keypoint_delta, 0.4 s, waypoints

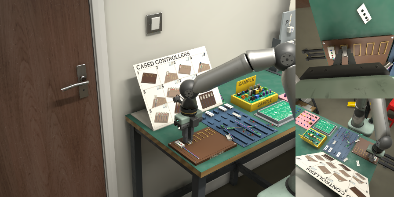R 147 832 1276, 0 100 1, 82 0 57, 16. Camera 857, -1 45 89, 100 2 0

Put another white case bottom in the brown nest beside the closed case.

R500501500492500494509500506
